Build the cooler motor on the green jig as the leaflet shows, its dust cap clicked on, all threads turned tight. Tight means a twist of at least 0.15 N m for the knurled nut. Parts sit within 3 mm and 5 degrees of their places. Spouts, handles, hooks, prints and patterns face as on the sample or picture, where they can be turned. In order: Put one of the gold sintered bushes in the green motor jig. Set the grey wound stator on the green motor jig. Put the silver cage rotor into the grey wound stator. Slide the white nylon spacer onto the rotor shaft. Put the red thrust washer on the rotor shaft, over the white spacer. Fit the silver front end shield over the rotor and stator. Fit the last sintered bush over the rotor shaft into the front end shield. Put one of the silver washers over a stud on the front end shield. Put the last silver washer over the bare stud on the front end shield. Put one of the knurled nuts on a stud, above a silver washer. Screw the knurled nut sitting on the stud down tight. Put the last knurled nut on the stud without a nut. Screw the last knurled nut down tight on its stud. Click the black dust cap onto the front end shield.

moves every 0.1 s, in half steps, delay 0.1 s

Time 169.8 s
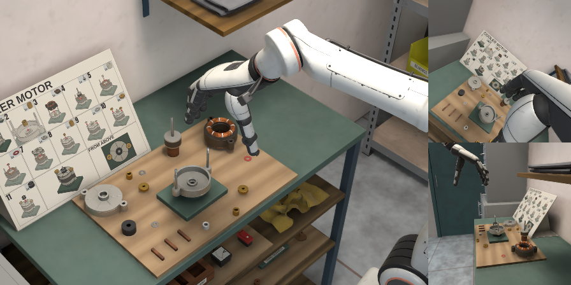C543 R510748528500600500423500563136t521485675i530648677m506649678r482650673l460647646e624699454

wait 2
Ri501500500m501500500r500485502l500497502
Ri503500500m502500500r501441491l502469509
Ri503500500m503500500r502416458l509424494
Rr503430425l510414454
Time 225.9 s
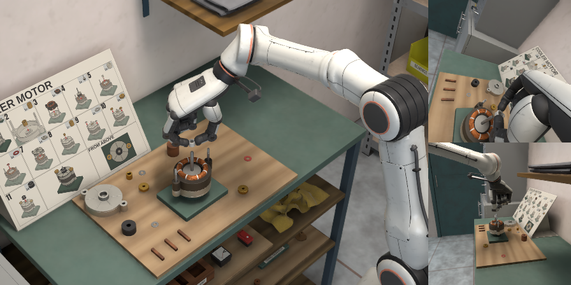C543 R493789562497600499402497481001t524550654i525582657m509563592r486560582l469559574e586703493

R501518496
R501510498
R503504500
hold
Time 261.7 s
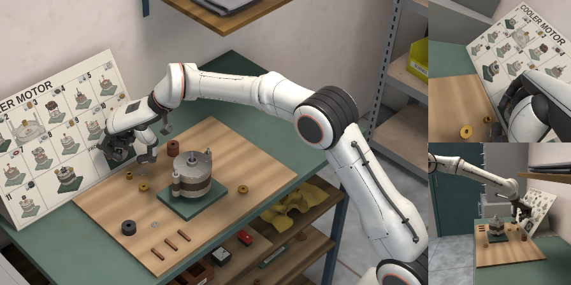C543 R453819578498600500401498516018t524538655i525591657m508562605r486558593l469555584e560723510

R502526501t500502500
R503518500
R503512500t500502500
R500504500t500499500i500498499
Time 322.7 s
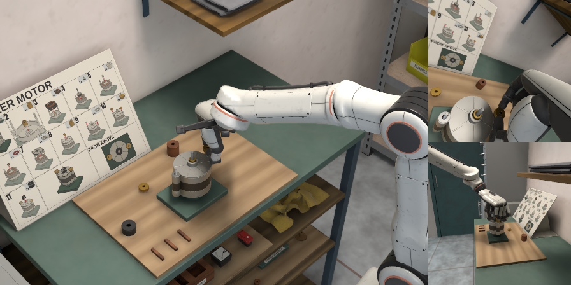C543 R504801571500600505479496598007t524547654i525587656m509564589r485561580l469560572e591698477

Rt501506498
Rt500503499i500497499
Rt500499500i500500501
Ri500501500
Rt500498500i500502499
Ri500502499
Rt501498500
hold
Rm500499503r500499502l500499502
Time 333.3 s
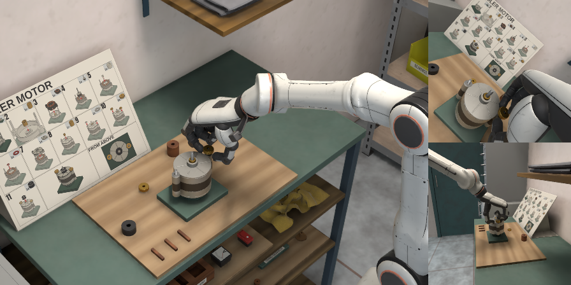C543 R504803569495600504418494557013t524543655i524592657m508561605r486557594l470556584e596698478

R497500526i501497499
R483500515
R475498496
R478498480
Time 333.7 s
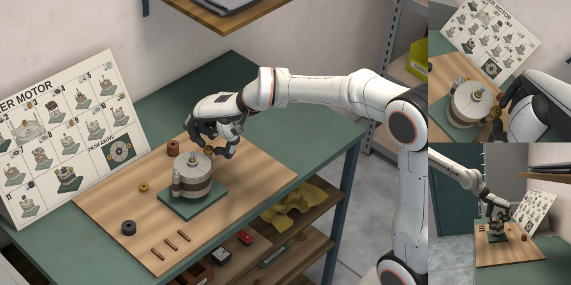C543 R504803574495600503418494557012t524542655i525591657m508561605r486557594l470556584e594699482

R488498470t503503499
R502500471
R517500485t503506498
R527498501i499500500
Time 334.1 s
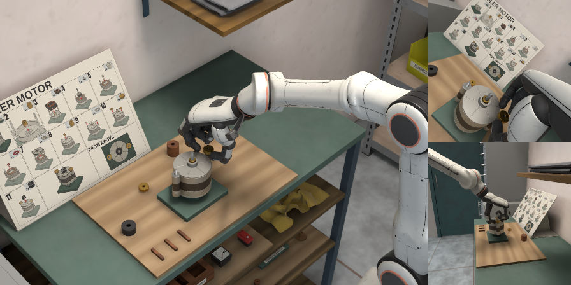C543 R502803569495600504418494557013t524542655i525591657m508561605r486557594l470556584e595698480

R525500520t500501500
R513500528t499499500
R497500526t499498501i500497499
R483498515
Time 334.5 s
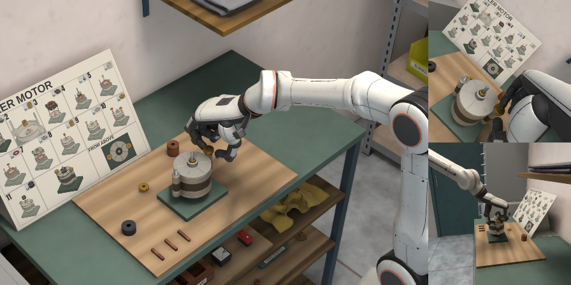C543 R506803572495600503418494557011t525544654i524592657m508561605r486557594l470556584e596698480

R475498496
R479498478i500499500
R488498470
R501500470t504506499
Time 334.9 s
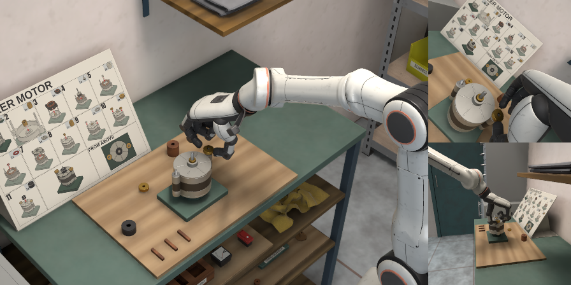C543 R502803573496600503418495557017t521538656i524591657m508561605r486557594l470556584e594699482

R517500485t503506498
R527500501t501503499
R524500519t500500499
R514500527t499499500i500498499
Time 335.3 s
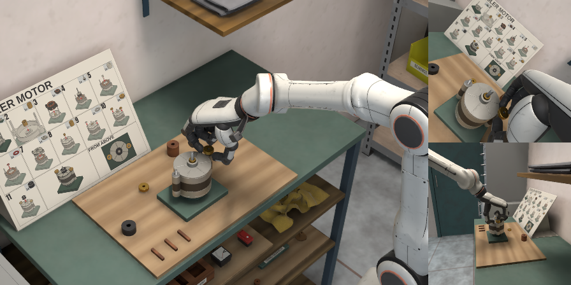C543 R504803569495600504418494557011t525544654i524592657m508561605r486557594l470556584e596698478

R499500524i500497499
R483498515t500499501
R475498496i500499500
R478498480
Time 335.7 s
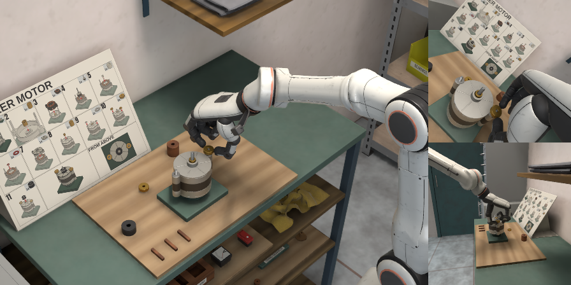C543 R504803574495600503418494557012t524543654i524591657m508561605r486557594l470556584e594699482

R488498470
R500500472t503506499
R517500485t503506499
R527500501t501503499
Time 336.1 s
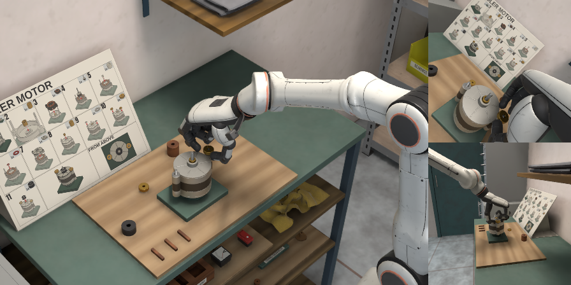C543 R502803570495600503418494557015t524540655i524591657m508561605r486557594l470556584e595698480

R524500519t500500499
R514500527t499499500
R499500524i500497499
R483498515
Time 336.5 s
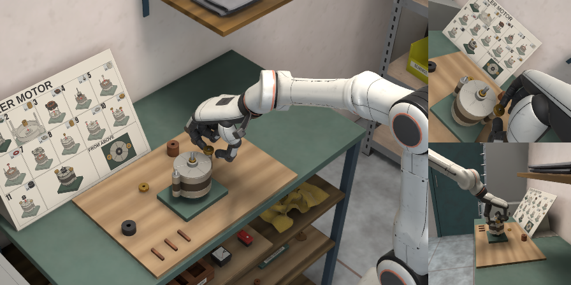C543 R506803572495600503418494557012t525544654i524592657m508561605r486557594l470556584e596698480

R475498496i500499499
R478498480
R488498470
R501500470t504506499
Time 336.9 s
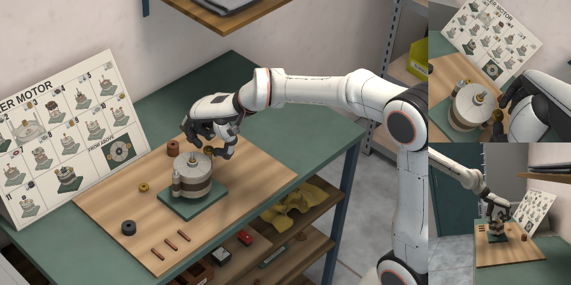C543 R503803573496600503418495557016t521539655i525591656m508561605r486557594l470556584e594699482

R517500485t504506499
R526498503t502503499
R525500520t500501500
R514500527t499499500i500498500
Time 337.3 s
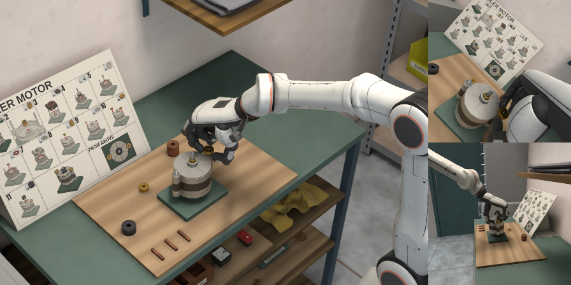C543 R504803569495600504418494557012t526544654i524592657m508561605r486557594l470556584e596698479

R499500524i500497500
R483498515
R474498495i500499500
R476498479
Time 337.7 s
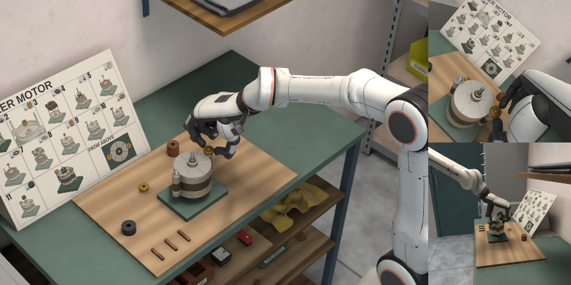C543 R505803574495600503418494557012t525543654i524591657m508561605r486557594l470556584e594699482

R488498470
R502500471t504506499
R517500485t503507499
R525500497
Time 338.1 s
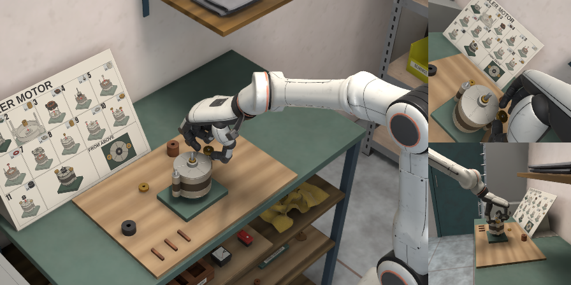C543 R502803570495600504418494557015t523540655i524592657m508561605r486557594l470556584e595698480

R524500514t500501500
R514500527t499498500i500498499
R499500524i500496498
R483500515
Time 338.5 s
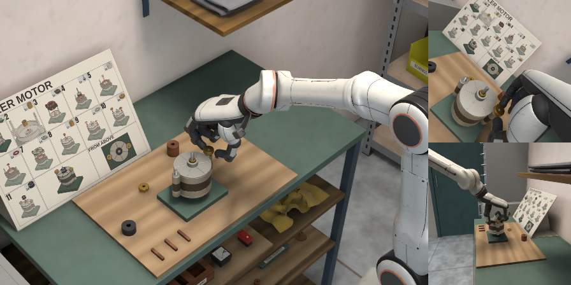C543 R506803571495600504418494557011t525545654i524592657m508561605r486557594l470556584e596698480

R475498496i500499500
R478498480
R488498470
R502500471t503506499
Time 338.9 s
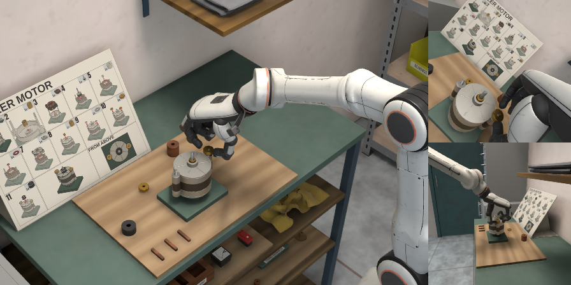C543 R502803572495600503418495557017t522538655i525591657m508561605r486557594l470556584e594699482

R517500485t503506499
R527498501t501503500
R525498520t499500500
R513500528t499499500
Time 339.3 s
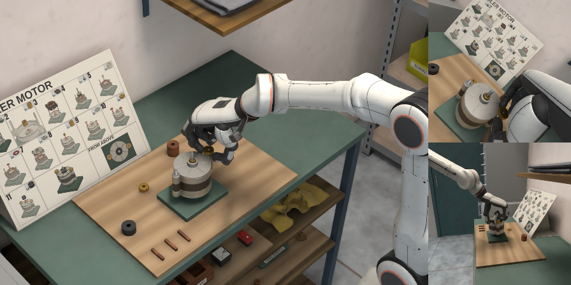C543 R504803569495600504418494557011t525544654i524592657m508561605r486557594l470556584e596698478

R499500524
R484498513
R475498496
R478500480
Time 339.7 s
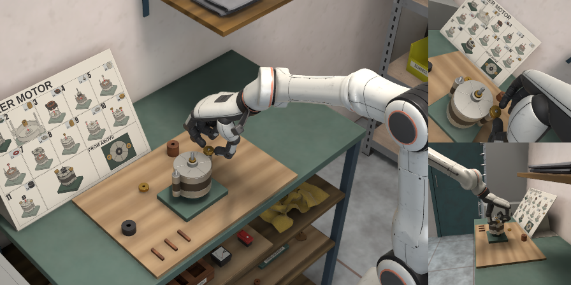C543 R504803574495600503418494557013t524542655i525591657m508561605r486557594l470556584e594699482

R486498469t503503500
R501500470t505506499
R516500482t505506499
R524498501
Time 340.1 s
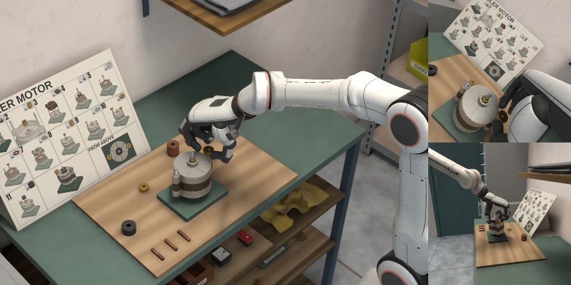C543 R502803569495600503418494557013t524541655i525591657m508561605r486557594l470556584e595698480

R524500519t499500500
R515500530t499499500
R500500528
R488498516t500499500
